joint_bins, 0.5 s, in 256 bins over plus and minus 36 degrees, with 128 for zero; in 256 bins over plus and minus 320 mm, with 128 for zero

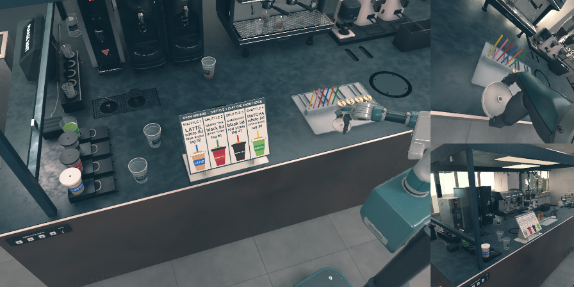R joints 68 63 -78 105 42 -74 77, 575 -304 165, 0 0 -100, 88 -48 0, 87, tips 15 -3 124, 24 99 125, 6 99 125, -10 42 56, -22 42 51. Torso joints 852. Base. Camera -165 828 1438, 56 -31 -77, -48 -88 0

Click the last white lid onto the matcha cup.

102 115 110 105 101 179 122 191 128 128 128 128 128 128 128 128 128 128 128 128 128 128 128 128 128 128 128
